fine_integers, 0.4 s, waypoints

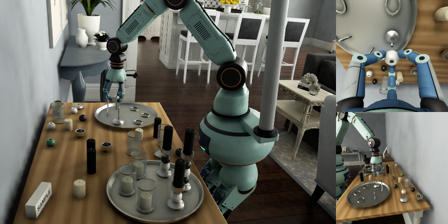R 428 -248 139, 0 0 -100, 49 87 0, 30, tips 0 -23 146, 19 11 146, -20 12 146. Base. Camera 521 1090 650, -24 -89 -39, -97 22 9
42770,-24789,13861,7868,30382,-62,2961,0,-2271,14559,1929,1128,14575,-2026,1162,14552,0,0,0

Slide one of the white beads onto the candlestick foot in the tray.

41744,-24775,13238,7727,30449,-78,1447,0,-1750,14355,1227,723,14274,-1317,670,14250,-62,5,-2
